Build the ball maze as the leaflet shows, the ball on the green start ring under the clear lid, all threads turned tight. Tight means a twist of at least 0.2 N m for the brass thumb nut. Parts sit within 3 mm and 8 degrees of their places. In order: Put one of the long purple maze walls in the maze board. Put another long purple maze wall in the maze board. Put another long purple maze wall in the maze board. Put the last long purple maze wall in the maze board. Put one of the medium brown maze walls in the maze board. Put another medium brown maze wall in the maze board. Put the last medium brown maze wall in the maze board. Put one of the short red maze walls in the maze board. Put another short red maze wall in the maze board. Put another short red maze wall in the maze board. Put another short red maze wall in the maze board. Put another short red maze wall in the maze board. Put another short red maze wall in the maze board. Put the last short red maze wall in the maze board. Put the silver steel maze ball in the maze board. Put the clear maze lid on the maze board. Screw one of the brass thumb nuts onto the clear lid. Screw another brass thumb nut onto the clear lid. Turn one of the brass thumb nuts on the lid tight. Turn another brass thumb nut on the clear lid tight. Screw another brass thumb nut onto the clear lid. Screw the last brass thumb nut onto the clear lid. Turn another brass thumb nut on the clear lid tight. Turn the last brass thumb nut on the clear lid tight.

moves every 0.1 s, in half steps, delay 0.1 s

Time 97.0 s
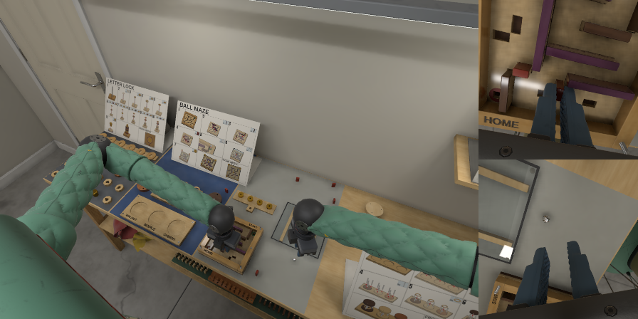C547 R541716348500600500512500401021e627614267 L479743362500600501589500454007e368663415

hold
hold
L498494500
L498480500
L498462502500504500500
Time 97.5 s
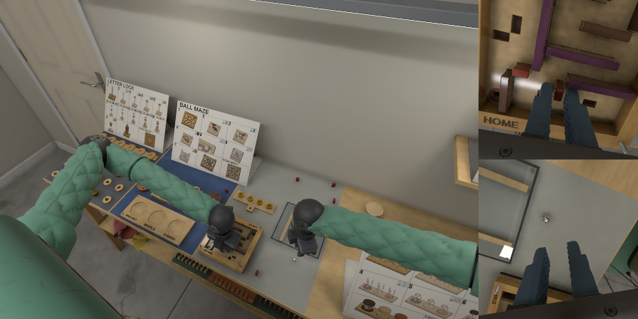C547 R541716348500600500512500401021e627614267 L479742362500600501589500454014e368663416

L497440520500516500500
L495430544500534500500
L495442574500556500500e469434508
L496464592500570500503e470442504
L495476606500578500500e470452500
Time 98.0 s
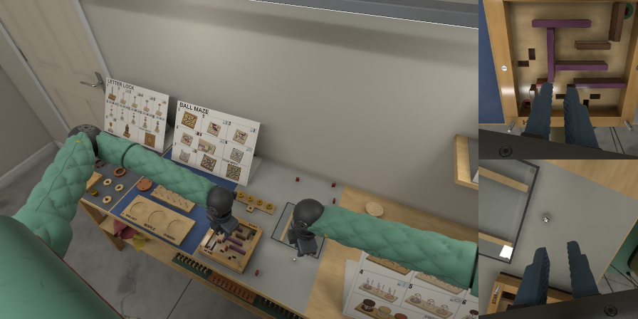C547 R541716348500600500512500401021e627614267 L478728377501600501566500425017e361649417

L493484604500580502500e476460500
L495486606500582500500
L495490606500582500503
L495492606500582500500
L495494606502582500500e498478502
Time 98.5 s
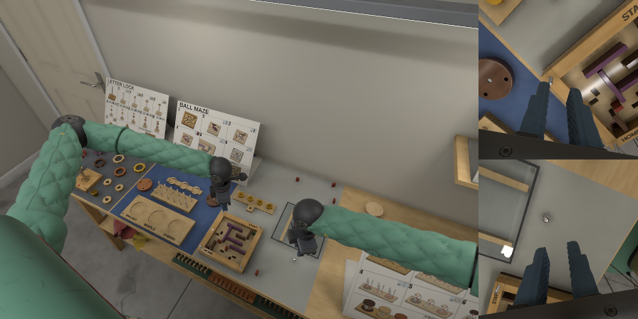C547 R541716348500600500512500401021e627615267 L477726404500600499500499400020e355641416

L495496604502582500500
L495500604502582500500
L495504596502574500500
L497508580502562500503
L496510552502542500500e522500505
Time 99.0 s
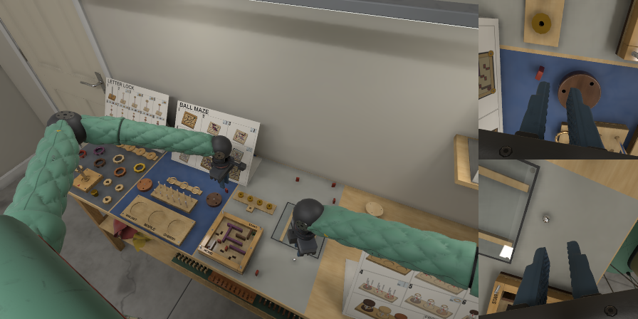C547 R541716348500600500512500401021e627615267 L476727430500600500438500421022e355638417

L498512528500524500500e520502505
Re497498512 L499508510500512500500e518508505
hold
hold
hold
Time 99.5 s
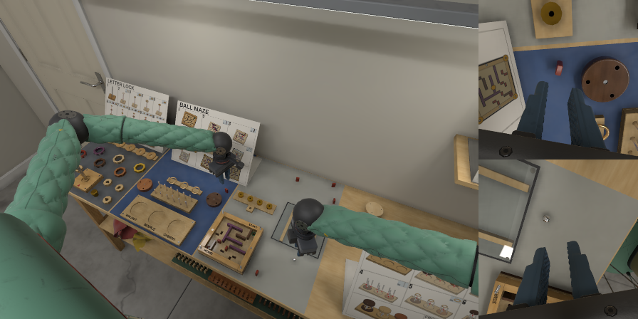C547 R541716348500600500512500401021e627614267 L476729433500600499429499429023e356638417

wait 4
L500496496
hold
hold
hold
L500518498502502498500
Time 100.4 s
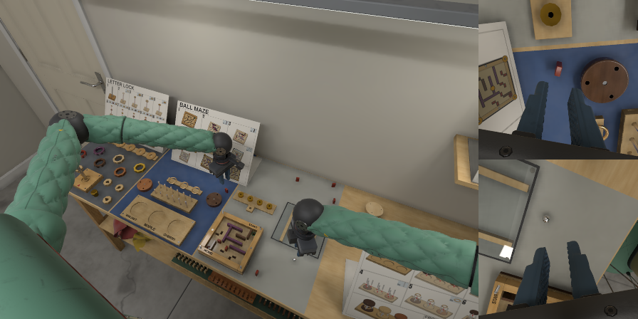C547 R541716348500600500512500401021e627614267 L476729433500600500429499429023e356638417

L500540496502504498500
L503554492
L507554490
L505546492
L502532496500500500500e524518504
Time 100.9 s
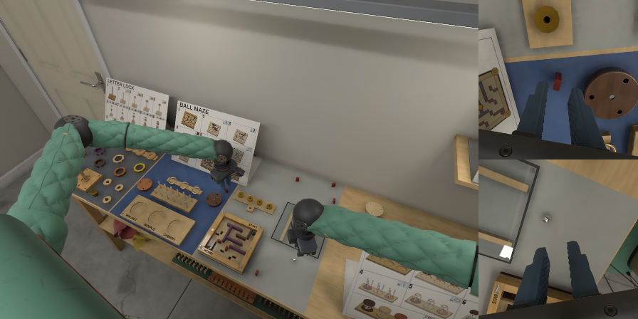C547 R541716348500600500512500401021e627614267 L478742432500600500428500430023e358644417

L500516496
L500506498500500500477
hold
hold
hold
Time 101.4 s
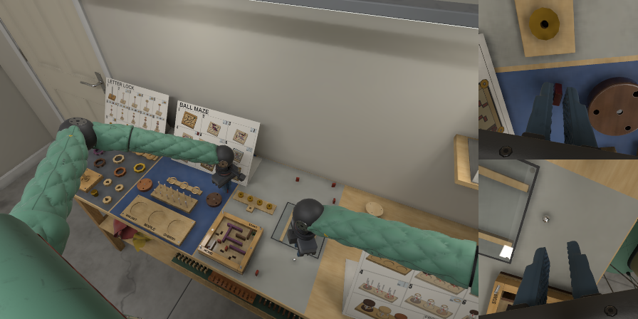C547 R541716348500600500512500401021e627614267 L478744432500600500428500430007e359645417

R496498498500498500500 L498494498
R484502495500490500500 L498482498
R466506492500478500500 L498462498
R439514486500456500500 L496432500
R413522480500438500500e472510580 L492410493500498500500e492464501
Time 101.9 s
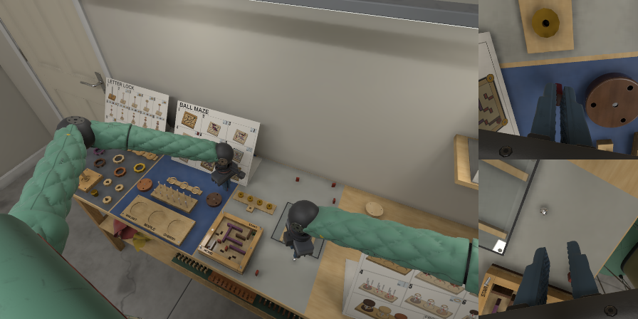C547 R533718346500600500534500406021e625615272 L477735432500600500428500430007e357642417

R393528477500424500500e461510602 L489410461498492500500e484466499
R393528477500424500500e455512605 L483432423496486502500e486476499
R403528479500430500500 L483462397494484502500e488494497
R417528480500440500500 L486482385494482502500e492506497
R447526486500460500500 L486498381494480500500e498514498
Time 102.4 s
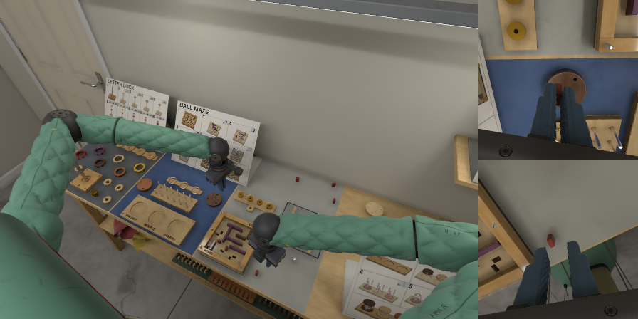C547 R508726341500600500582500442021e614617297 L474723410500600497438498421007e351636416

R473522490500478500500 L488506377494480500500e498516500
R492514493 L488514381492480499500e502522500
L488520383492480501500
R500498498 L489534401494484502500
L491546425496488500500
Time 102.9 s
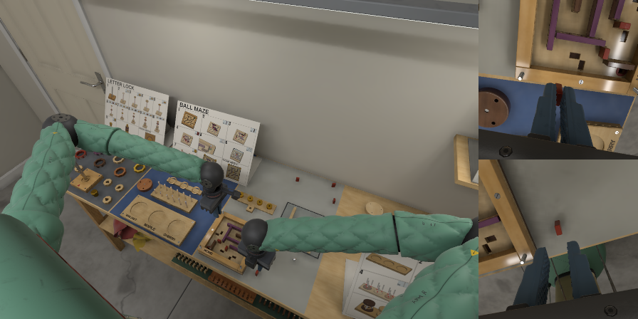C547 R506729340501600500584500447021e612619301 L470728385501600492451494413007e351641415

L495544456
L499532484
L500514496
hold
hold
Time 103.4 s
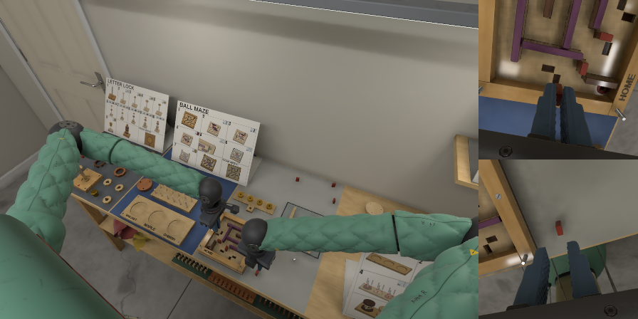C547 R506729341500600500584500446021e612619302 L470735379502600491453493412007e351646415

hold
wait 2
R504498496 L502498498
hold
L502498498
hold
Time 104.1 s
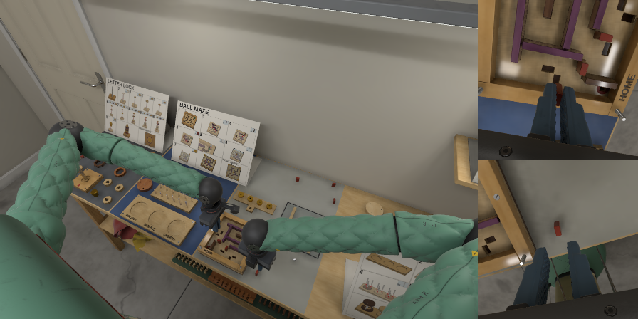C547 R507729341500600500584500446021e612619301 L470735379502600491453493412007e352646415

hold
L500508496
R500502496 L502520496
R500520498500498500500 L502524496
R500540498500496500500 L502518496
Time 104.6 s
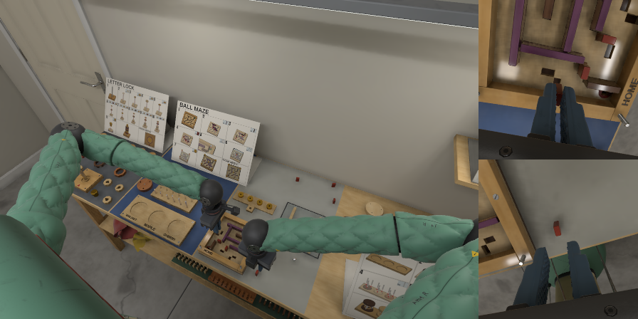C547 R506730340500600500585500447021e612620301 L470739379502600491453493412007e353648415

R504556502 L500514496
R506556506 L500510496
R504546504 L498506498
R502532500 L498502500
R500516498 L498500500
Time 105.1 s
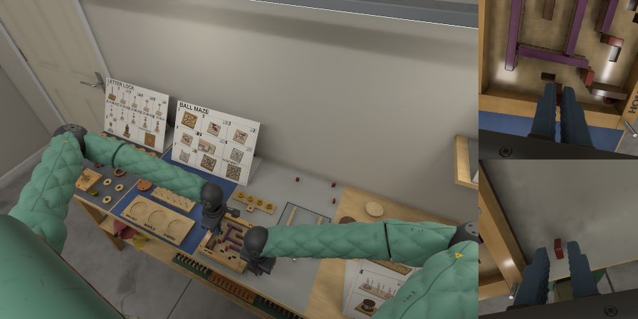C547 R507743342500600500585499448021e611630303 L470741379502600491453493412007e353650415

R500508498e498504504 L500498502e504496502
Re498498502 L500500502502498500500e508496503
L500502502506498500500
L500504498512500503500
R500498498 L502506496516500503500
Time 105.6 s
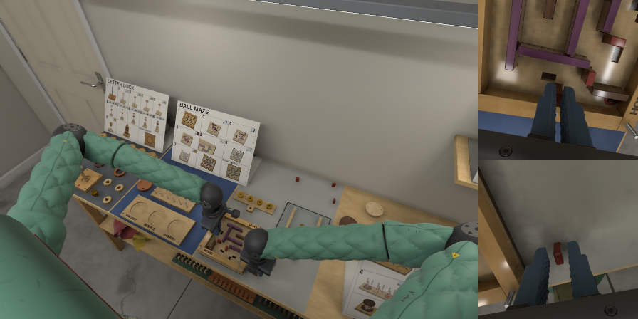C547 R507744342501600500585499448021e611630304 L470742379501600496454497411007e354649415

L502504496512500503500
hold
hold
R500498498500500500479 L500500498500500498510
L500500498500500498507
